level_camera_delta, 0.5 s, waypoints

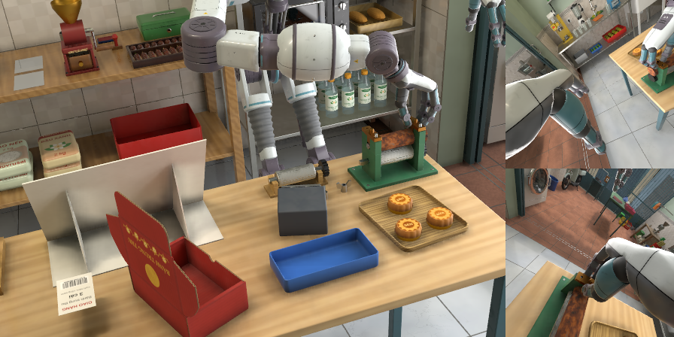R 373 808 1546, 1 100 0, 96 -1 29, 18, tips 22 37 153, 30 75 155, 6 75 155. L 611 660 1762, 0 100 0, -32 0 95, 119, tips 21 14 152, 30 -130 154, 6 -130 154. Base. Camera 959, -4 51 86, 100 9 0

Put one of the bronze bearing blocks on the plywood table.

R500487500500500500484t501517495i499490497m500491497 L500500500 B500500500
